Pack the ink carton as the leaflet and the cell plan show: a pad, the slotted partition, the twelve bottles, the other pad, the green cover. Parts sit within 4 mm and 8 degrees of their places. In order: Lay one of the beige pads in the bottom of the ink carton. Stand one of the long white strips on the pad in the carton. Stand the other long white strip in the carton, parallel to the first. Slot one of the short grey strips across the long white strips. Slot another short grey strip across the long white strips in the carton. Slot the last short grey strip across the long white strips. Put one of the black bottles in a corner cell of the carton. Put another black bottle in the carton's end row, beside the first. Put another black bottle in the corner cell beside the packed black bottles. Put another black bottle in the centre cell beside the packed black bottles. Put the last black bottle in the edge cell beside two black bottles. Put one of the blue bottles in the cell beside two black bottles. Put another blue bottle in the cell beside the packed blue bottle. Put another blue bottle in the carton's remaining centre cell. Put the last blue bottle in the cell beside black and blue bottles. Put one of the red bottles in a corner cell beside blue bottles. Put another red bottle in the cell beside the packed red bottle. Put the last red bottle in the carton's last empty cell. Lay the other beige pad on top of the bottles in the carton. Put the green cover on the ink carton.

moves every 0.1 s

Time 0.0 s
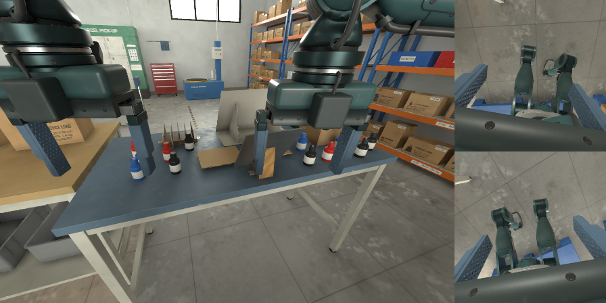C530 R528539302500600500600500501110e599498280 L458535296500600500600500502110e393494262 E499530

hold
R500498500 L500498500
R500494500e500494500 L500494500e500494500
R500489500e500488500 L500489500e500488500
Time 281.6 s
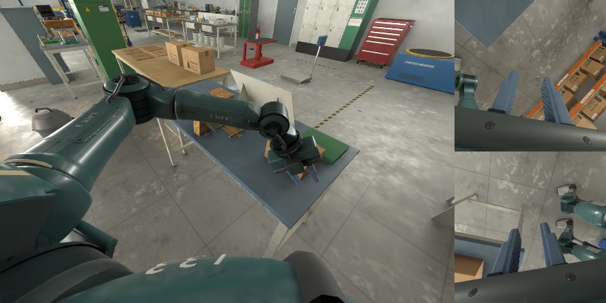C543 R611567264500600500462500408027e630534195 L555593320555583491582444487032e450541335 E523543

B481462529
B482463529
B482464529
B483465528
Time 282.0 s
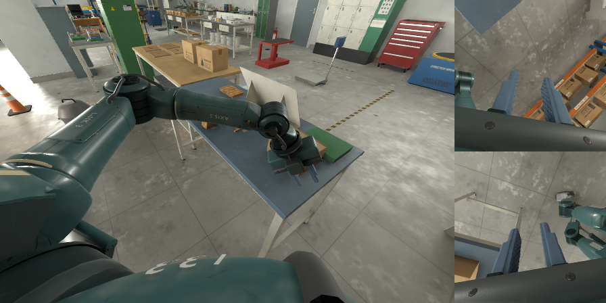C543 R611567264500600500462500408027e632534195 L555593320555583491582444487032e450541333 E523543

B483467526
B484468525
B484469524
B485470524
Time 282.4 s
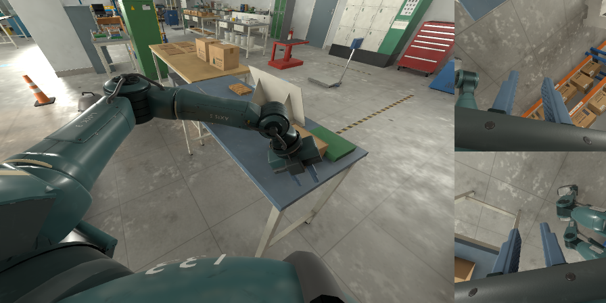C543 R611567264500600500462500408027e630534195 L555593320555583491582444487032e450541335 E523543

B486472522
B487473521
B487475520
B488477519
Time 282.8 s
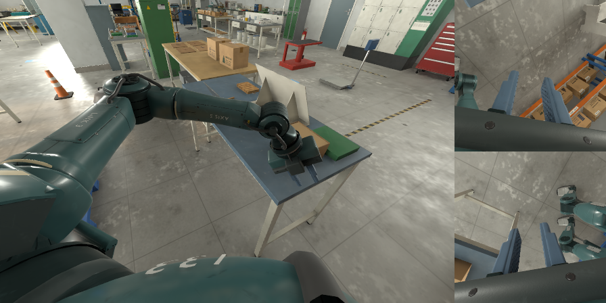C543 R611567264500600500462500408027e630534195 L555593320555583491582444487032e450541334 E523543

B489478517
B490480516
B491481515
B491483513
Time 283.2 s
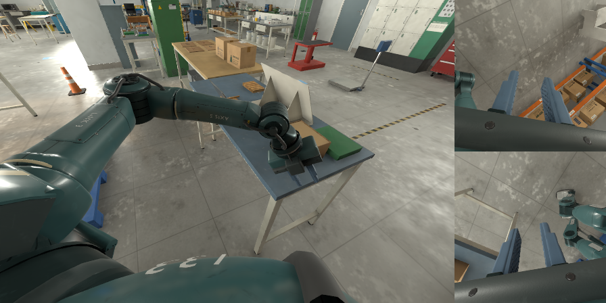C543 R611567264500600500462500408027e631534195 L555593320555583491582444487032e450541334 E523543

B492485512
B493487510
B495489509
B495491507
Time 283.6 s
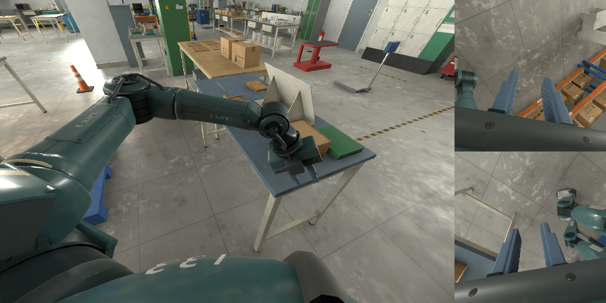C543 R611567264500600500462500408027e631534195 L555593320555583491582444487032e450541333 E523543

B496493506
B497495504
B499497503
hold
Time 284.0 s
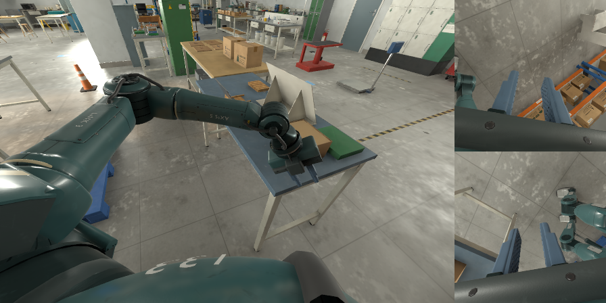C543 R611567264500600500462500408027e631534195 L555593320555583491582444487032e450541333 E523543

B503497500
B509493500
B516488500
B523484501
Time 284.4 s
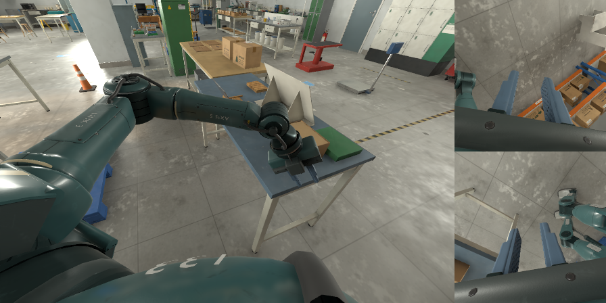C543 R611567264500600500462500408027e630534194 L555593320555583491582444487032e449541332 E523543

B530479501
B536475501
B541472501
B545469501
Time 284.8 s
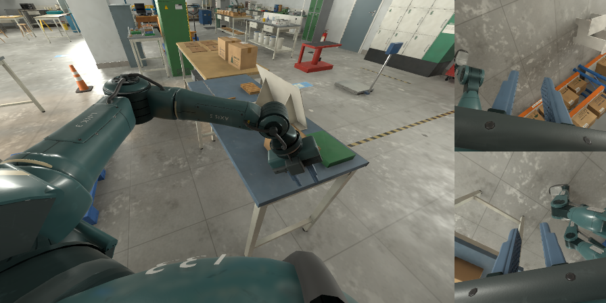C543 R611567264500600500462500408027e632534195 L555593320555583491582444487032e450541333 E523543

B549466501
B552464501
B553463501
B554462501
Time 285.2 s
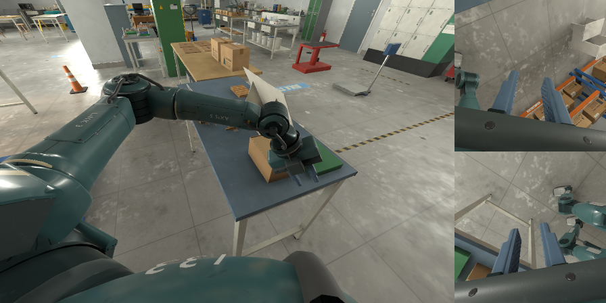C543 R611567264500600500462500408027e628534193 L555593320555583491582444487032e447541331 E523543

B553463501
B552463501
B550465501
B547467501
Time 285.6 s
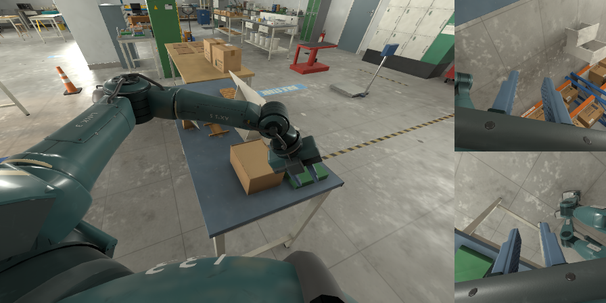C543 R611567264500600500462500408027e629534193 L555593320555583491582444487032e448541331 E523543

B543470501
B538474501
B533478501
B527482501
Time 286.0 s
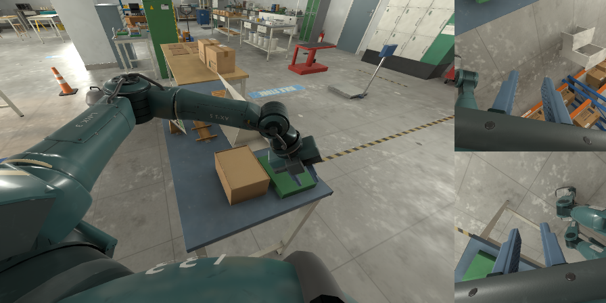C543 R611567264500600500462500408027e631534195 L555593320555583491582444487032e450541333 E523543

B520486500
B513490500
hold
B502499500
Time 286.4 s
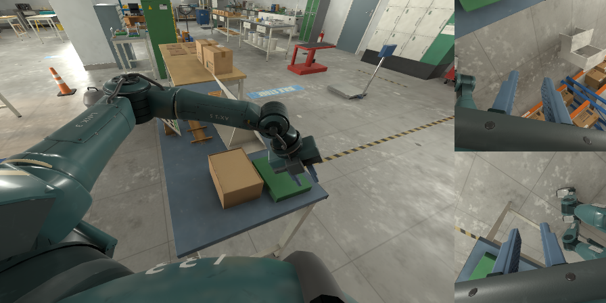C543 R611567264500600500462500408027e631534195 L555593320555583491582444487032e450541333 E523543

hold
B502499500
B503498500
B504497500
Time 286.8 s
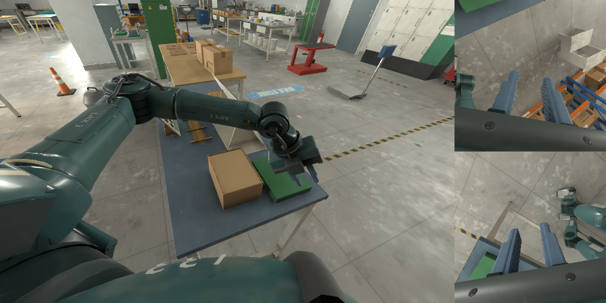C543 R611567264500600500462500408027e631534195 L555593320555583491582444487032e450541333 E523543

B504497500
B505496500
B505496500
B506496500
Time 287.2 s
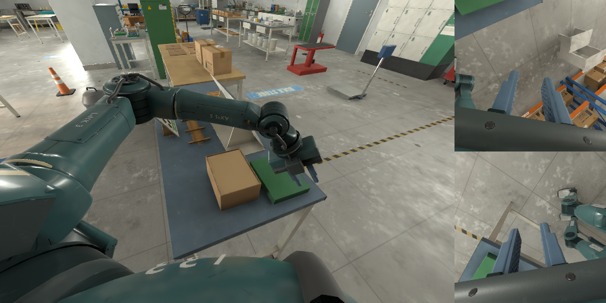C543 R611567264500600500462500408027e631534195 L555593320555583491582444487032e450541333 E523543

B506496501
B507495501
B508495500
B508494500
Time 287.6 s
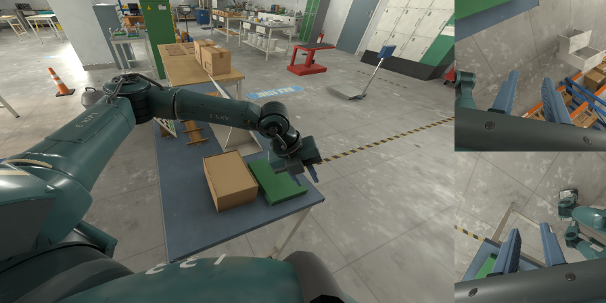C543 R611567264500600500462500408027e631534195 L555593320555583491582444487032e450541333 E523543

B508494500
B508494500
B509494500
B509494500
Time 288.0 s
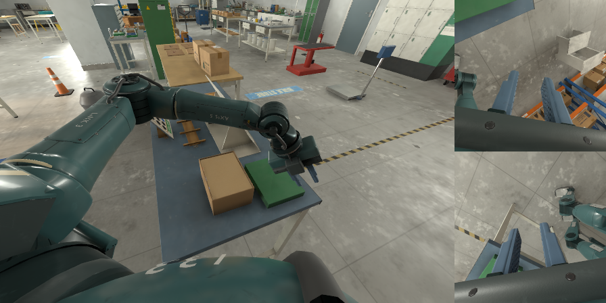C543 R611567264500600500462500408027e632534195 L555593320555583491582444487032e450541333 E523543

B509494500
B509494500
B509494501
B509494501
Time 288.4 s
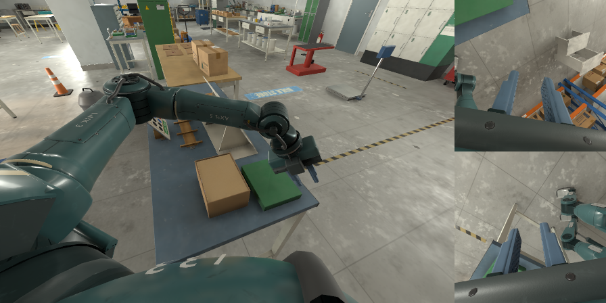C543 R611567264500600500462500408027e631534195 L555593320555583491582444487032e450541333 E523543

B509494500
B508494500
B508494500
B507494500
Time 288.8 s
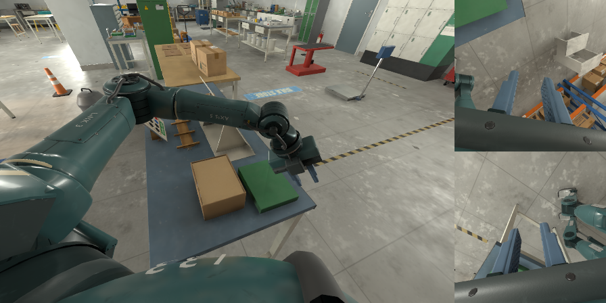C543 R611567264500600500462500408027e631534195 L555593320555583491582444487032e450541333 E523543

B507495500
B507496500
B506496500
B505496500
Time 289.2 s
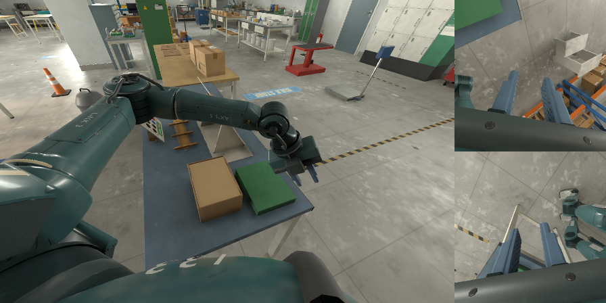C543 R611567264500600500462500408027e631534195 L555593320555583491582444487032e450541333 E523543

B505497500
B504497500
B503497500
B503498500
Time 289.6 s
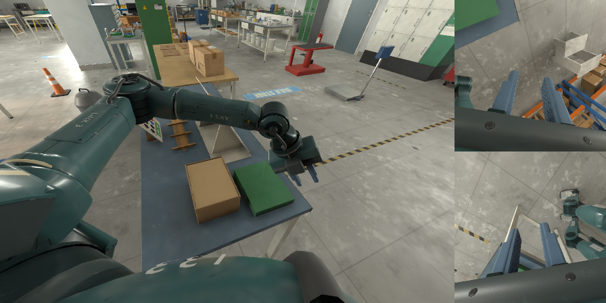C543 R611567264500600500462500408027e631534195 L555593320555583491582444487032e450541333 E523543

L500500499
B501500500
hold
hold
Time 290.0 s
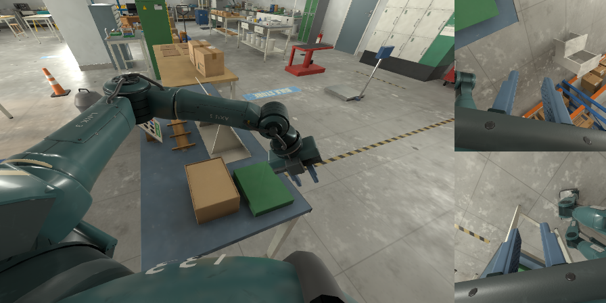C543 R611567264500600500462500408027e632534195 L555593320555583491582444487032e450541333 E523543

hold
hold
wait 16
B501498501
B503494502
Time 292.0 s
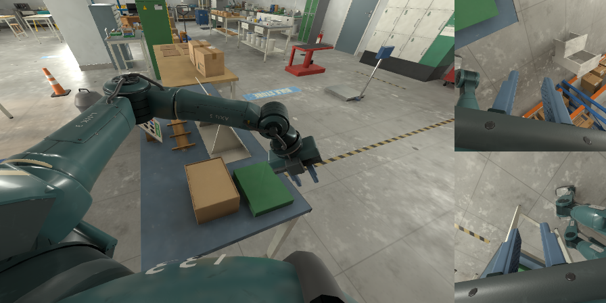C543 R611567264500600500462500408027e631534195 L555593320555583491582444487032e450541333 E523543

B504490504
B506486506
B508482507
B509479508
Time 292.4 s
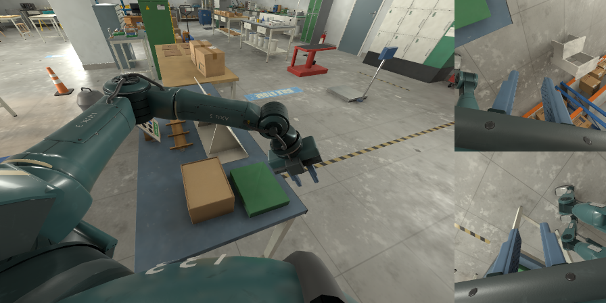C543 R611567264500600500462500408027e630534195 L555593320555583491582444487032e450541333 E523543

B510477510
B512474511
B513471512
B514468513
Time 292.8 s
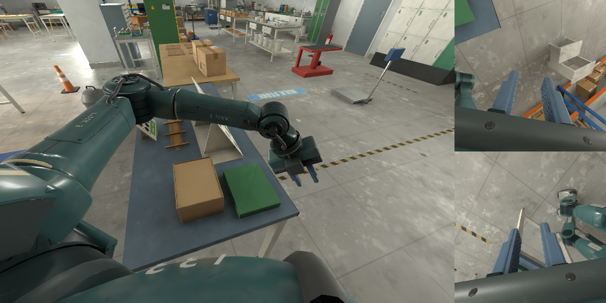C543 R611567264500600500462500408027e632534195 L555593320555583491582444487032e451541333 E523543

B515466514
B516464515
B516463515
B517462515
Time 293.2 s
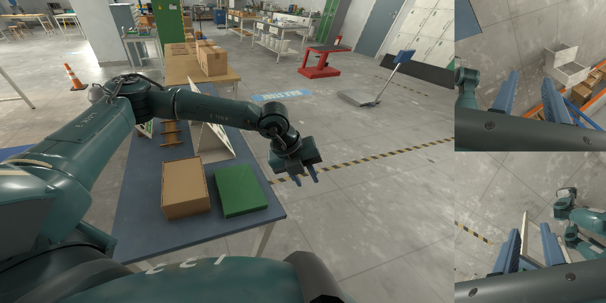C543 R611567264500600500462500408027e629534194 L555593320555583491582444487032e449541333 E523543

B517462516
B518461516
B517461516
B517461516
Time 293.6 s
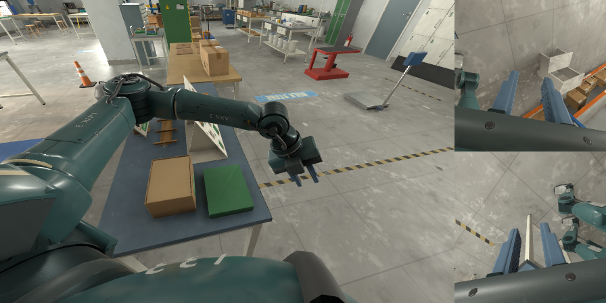C543 R611567264500600500462500408027e632534195 L555593320555583491582444487032e450541333 E523543

B517463516
B517464515
B516465514
B514466513
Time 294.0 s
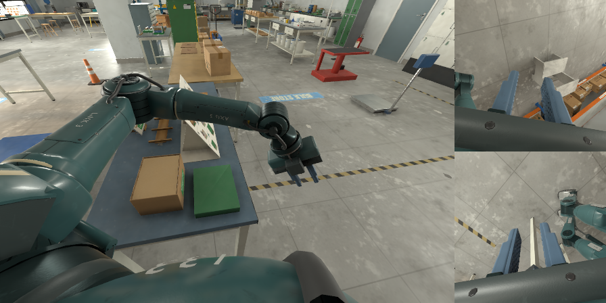C543 R611567264500600500462500408027e629534194 L555593320555583491582444487032e449541333 E523543

B513469513
B512472512
B512474511
B510477509
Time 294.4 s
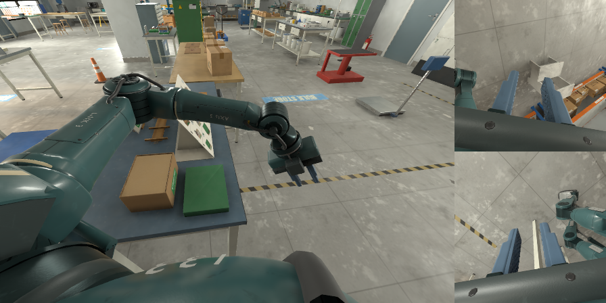C543 R611567264500600500462500408027e632534195 L555593320555583491582444487032e450541333 E523543

B509481508
B507484506
B505487505
B504491504
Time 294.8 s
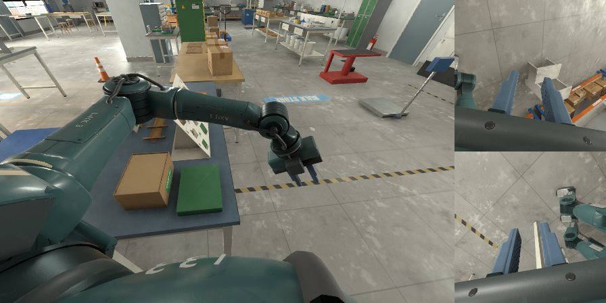C543 R611567264500600500462500408027e631534195 L555593320555583491582444487032e450541333 E523543

B502495502
hold
hold
hold
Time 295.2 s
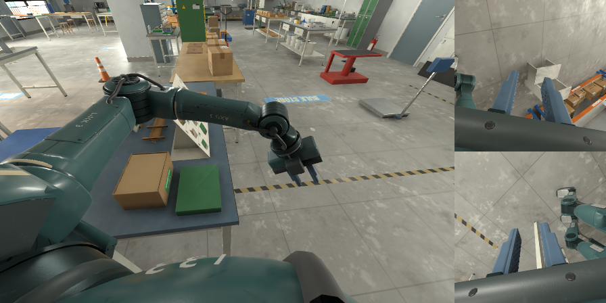C543 R611567264500600500462500408027e632534195 L555593320555583491582444487032e450541333 E523543

hold
R489505505499508499487 L491504511502492502482
R475511511499516497500 L481507522504483505500
R460517518498525496500 L470511533506476508500
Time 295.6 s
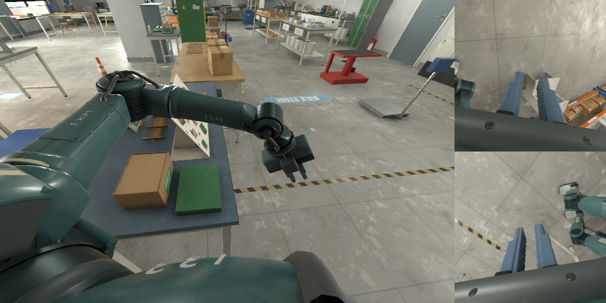C543 R604570267503600498447500415014e632533199 L550595326552585503586448498016e448539333 E523543

R451520521496532496500 L463513539506470510500
R446523523495535496500e498488565 L460514542506467511500
R445523523495536496500e491487569 L459515542505467512500
R445523522495536497500 L458515541504467512500
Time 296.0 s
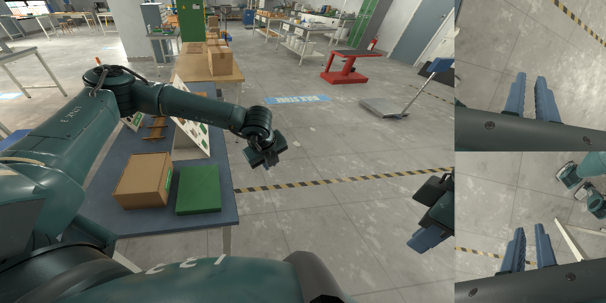C543 R581579276506599488412500452014e631528226 L532601344529591530585461536014e443536333 E523543

R444523522494536498500 L457514541502467513500
R443523523494537499500 L456514540500466513500
R442523524494537500500 L457514538499466513500
R442523524494537501500e468508550 L457514537498467514500e510501501
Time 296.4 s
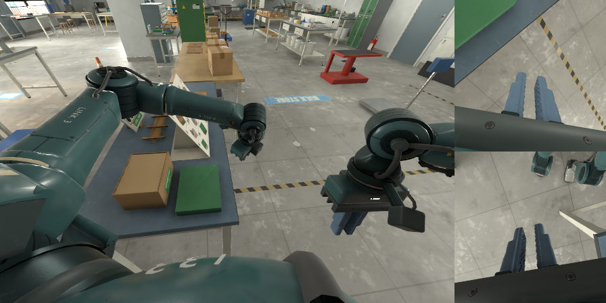C543 R557589286499597477400500503014e620529253 L513606361494593536562475574014e444537333 E523543

R442523524494537501500e467510544 L457514536496467513500e513503501
R442523524494537502500e467514538 L457513535495467512500
R442523525494536503500e467517533 L458514533494468512500
R445521525495535504500e469517527 L461513530493470511500
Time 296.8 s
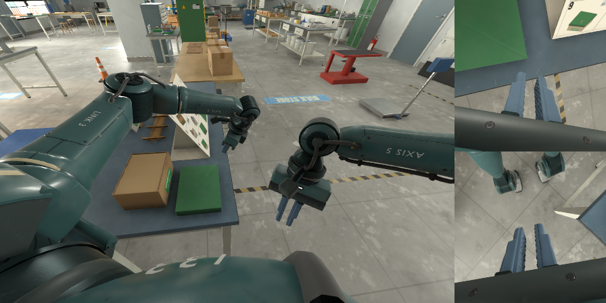C543 R532599296484595473415501553014e605535270 L495612375464591518523490597014e450540333 E523543

R448520524496533505500 L465511528493472509500
R447520525496534505500 L471509523494476507500
R444521527497535506500 L478507518495481505500
R443522528498536506500 L487505511497489502500
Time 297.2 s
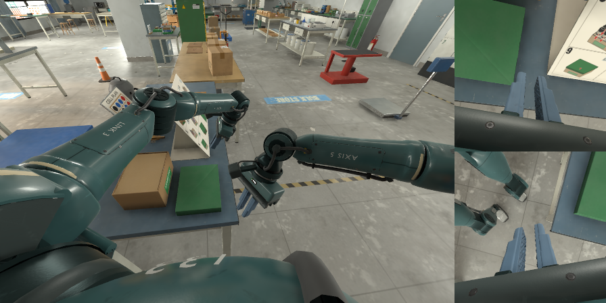C543 R508608307465592480451500587014e592542279 L484615384454588495490500600014e461547332 E523543

R446521528498535506500 L495502504
R456516523499529506500
R468512517500521505500
R483507511500512503500
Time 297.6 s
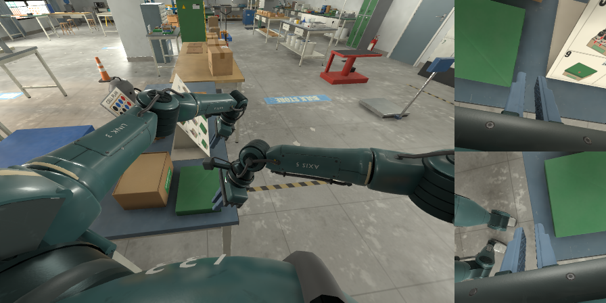C543 R492614314455589492484501599014e581548284 L483615385454589495489500599014e462548331 E523543

R494502506
hold
R501499501501501500500
hold
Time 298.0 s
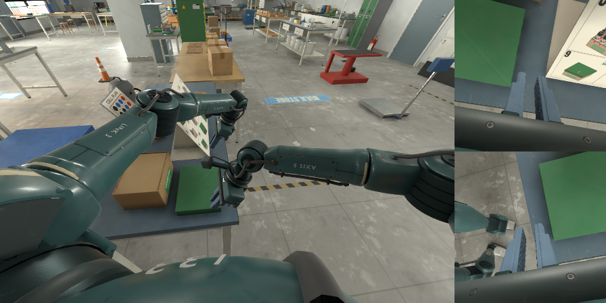C543 R490615316453588495489500599014e580549284 L483615385454589495490500599014e462548331 E523543

R501500501
hold
R495509500 L495508499500499501500
R489522500 L487520498
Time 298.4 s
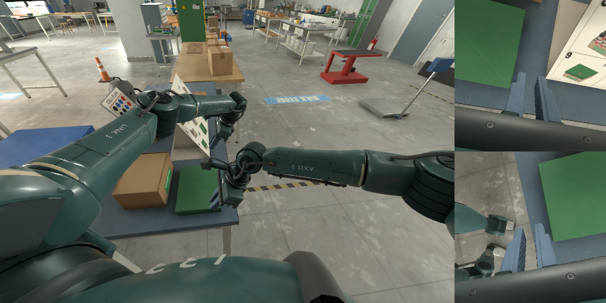C543 R489618316453588495489500599014e579549284 L482617384453588495489500599014e462548332 E523543

R483533501 L481531498
R479537501 L478536498
R480535500500501500500 L480534497
R484529500 L483528497
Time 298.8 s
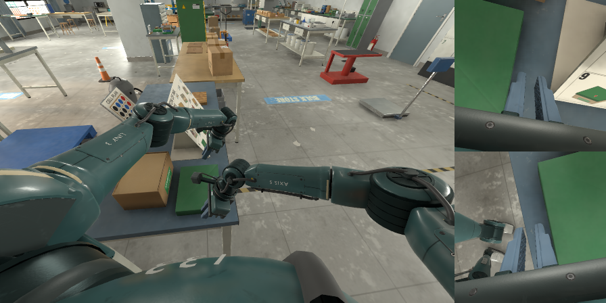C543 R481632316453588495490501600014e570559285 L473632383453588495489500599014e457555331 E523543

R487524501 L487523496
R488522501501500500500 L488522496500499500500
R491517503 L491518495
R494511506 L496510493
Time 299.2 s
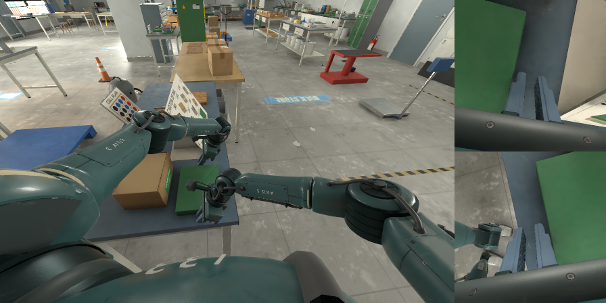C543 R477641317453588495490500600014e563565284 L468640381453588494488500599014e455559330 E523543

R497505508 L500504491
R499502509 L500500491
R500500508 L500500493
L502501493
